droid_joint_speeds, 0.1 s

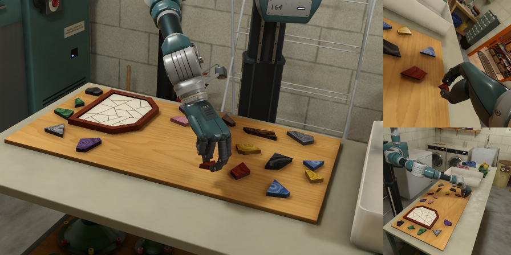R joints 87 38 -110 52 -54 40 140, 719 -244 67, 1 0 -100, 79 61 0, 16, tips 15 31 124, 24 62 125, 6 62 125, -10 42 58, -22 41 52. Torso joints 741. Base. Camera 1779 -362 656, -90 6 -43, 3 100 7

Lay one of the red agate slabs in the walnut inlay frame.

[-0.16, 0.29, 0.44, 0.01, 0.29, 0.93, -1.55, 0.99, 0.000, 0.000, 0.000, 0.000, 0.000, 0.000, 0.000, 0.000, 0.000, 0.000, -0.003, 0.012, 0.000, 0.000, 0.000, 0.000, 0.000, 0.000, 0.00]
